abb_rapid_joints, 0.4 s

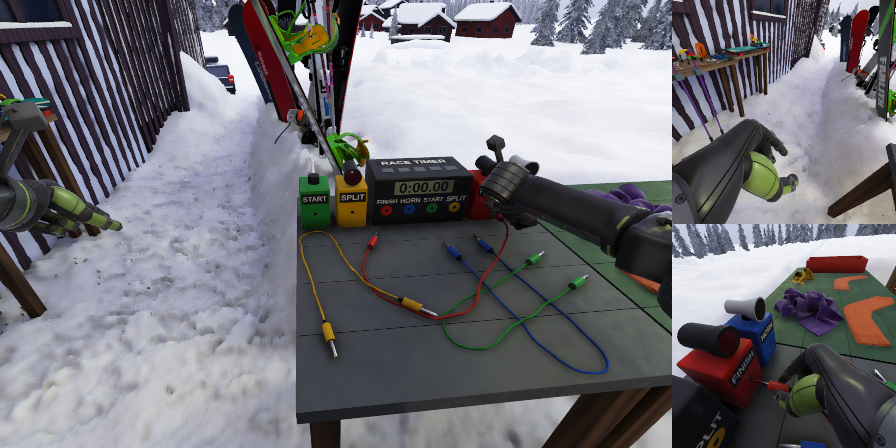R joints 95 42 -102 57 -131 68 -48, 710 -466 834, 62 0 -78, -2 -100 -2, 1, tips 15 37 124, 15 61 126, 6 45 63, -10 43 56, -22 41 51. L joints 66 56 -36 105 49 -84 90, 588 309 949, 46 -46 -76, -71 -71 0, 17, tips 15 -24 124, 15 -69 126, 6 -43 75, -10 -40 66, -22 -39 60. Torso joints 229. Base. Camera 111 -10 1220, 84 -10 -54, -11 -99 0
T_ROB_R: MoveAbsJ [94.9,41.7,-101.8,56.7,-131.4,67.6,-48.2], vmax, fine, tool0;
T_ROB_R: g_MoveTo 1.2;
T_ROB_R: Set_thumb [15.5,36.6,124.2];
T_ROB_R: Set_index [15.4,60.8,125.8];
T_ROB_R: Set_middle [6.4,44.8,62.7];
T_ROB_R: Set_ring [-10.1,43.3,55.6];
T_ROB_R: Set_little [-21.9,41.5,50.7];
T_ROB_L: MoveAbsJ [65.5,55.6,-36.4,104.8,49.2,-83.5,90.4], vmax, fine, tool0;
T_ROB_L: g_MoveTo 17.4;
T_ROB_L: Set_thumb [14.9,-24.0,124.4];
T_ROB_L: Set_index [15.2,-69.5,125.6];
T_ROB_L: Set_middle [6.2,-43.4,74.6];
T_ROB_L: Set_ring [-9.8,-40.0,66.4];
T_ROB_L: Set_little [-21.6,-39.2,59.9];
Set_torso [229.4];
Set_base [0.0,0.0,0.0];

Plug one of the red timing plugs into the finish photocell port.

T_ROB_R: MoveAbsJ [94.7,40.9,-101.8,55.4,-131.3,67.4,-48.4], vmax, fine, tool0;
T_ROB_R: g_MoveTo 0.0;
T_ROB_R: Set_thumb [17.3,49.9,119.9];
T_ROB_R: Set_index [17.4,47.4,121.7];
T_ROB_R: Set_middle [6.3,44.9,62.7];
T_ROB_R: Set_ring [-10.2,43.6,55.3];
T_ROB_R: Set_little [-21.5,41.5,50.7];
T_ROB_L: g_MoveTo 17.6;
T_ROB_L: Set_thumb [14.7,-23.9,124.5];
T_ROB_L: Set_index [15.0,-70.0,125.5];
T_ROB_L: Set_middle [6.1,-43.7,73.8];
T_ROB_L: Set_ring [-10.0,-40.0,65.8];
T_ROB_L: Set_little [-21.0,-39.2,59.3];
Set_base [-0.3,0.0,0.0];
